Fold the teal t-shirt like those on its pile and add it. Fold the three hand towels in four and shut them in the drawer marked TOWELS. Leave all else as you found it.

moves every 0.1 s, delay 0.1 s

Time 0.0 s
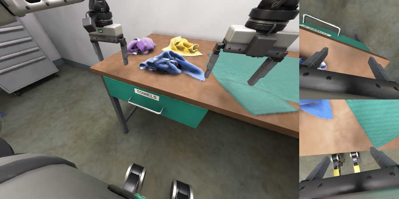C546 R563544319500600500595500468110e608501264 L465549358500600500405500532110e410505313 E518546

hold
E490498
E466492
E433484
E400477
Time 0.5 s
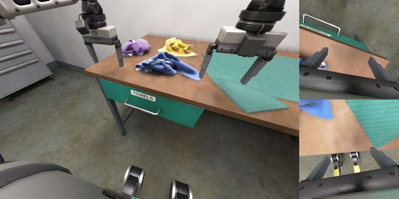C545 R556545323500600500597500475110e606501271 L456549355500600500403500525110e405505305 E514545

E377472
E370470
E380472
E406478
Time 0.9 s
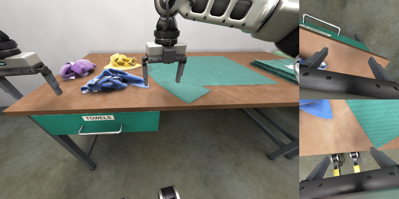C538 R507547336500600500597500525110e575503316 L404551317500600500403500475110e383507248 E485539

E442486
hold
hold
hold
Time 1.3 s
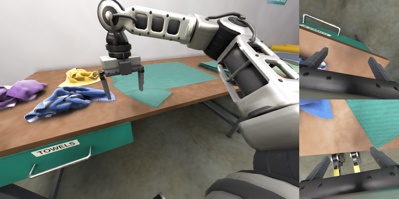C535 R481548334500600500587500549110e552504331 L385552288500600500413500451110e383508216 E470535

hold
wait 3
R500498500 L500498500
R500494500e500494500 L500494500e500494500
R500489500e500489500 L500489500e500489500
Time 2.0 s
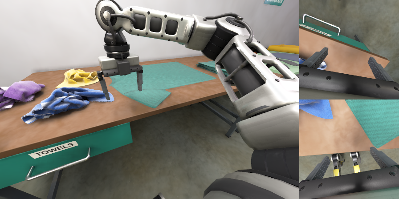C535 R480547334500600500587500550110e551504331 L385552287500600500413500450110e383508216 E470535

R500485500e500484500 L500485500e500484500
R500482500e500482500 L500482500e500482500
R500478500e500479500 L500478500e500479500
R500475500e500477500 L500475500e500478501
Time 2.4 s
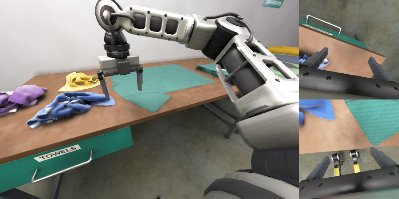C535 R480547334500600500587500550110e551505331 L385552287500600500413500450110e383509216 E470535

R500473500e499476499 L500473500e501476501
R500477500e500479500 L500478500e501478500
R500481500e500480500 L500481500e500480500
R500481500e500480500 L500480500e500480500
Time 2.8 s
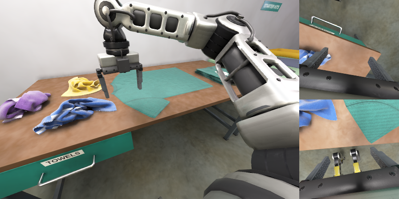C535 R480546334500600500587500550110e551505331 L385550287500600500413500450110e383508216 E470535

R500481500e500480500 L500480500e500480500
R500480500e500480500 L500480500e500480500
R500480500e500480500 L500481500e500480500
R500480500e500480500 L500481500e500480500
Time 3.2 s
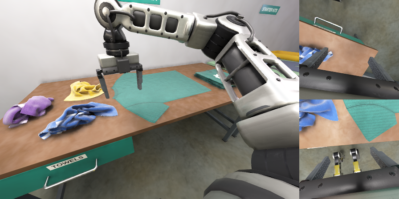C535 R480546334500600500587500550110e551505331 L385550287500600500413500450110e383508216 E470535

R500479500e500480500 L500479500e500480500
R500480500e500480500 L500479500e500480500
R500480500e500480500 L500480500e500480500
R500481500e500480500 L500481500e500480500
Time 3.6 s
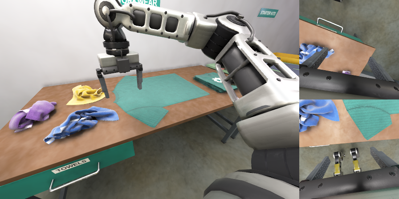C535 R480546334500600500587500550110e551504331 L385550287500600500413500450110e383508216 E470535

R500481500e500480500 L500481500e500480500
R500481500e500481500 L500481500e500481500
R500481500e500481500 L500481500e500481500
R500481500e500481500 L500481500e500481500
